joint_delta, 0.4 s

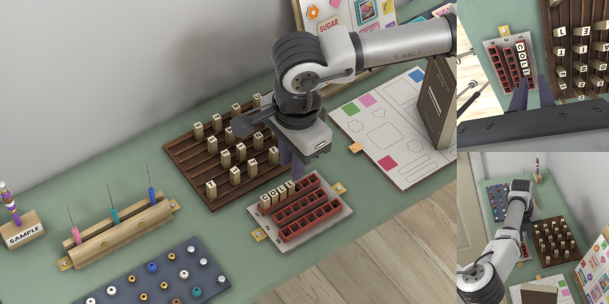R joints 50 105 -90 108 -76 86 -25, 715 42 825, 0 0 -100, 99 -13 0, 19. Torso joints 497. Camera 247 573 1769, 46 -40 -79, -67 -74 -2

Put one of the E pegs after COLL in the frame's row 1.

R501480492403485518312500
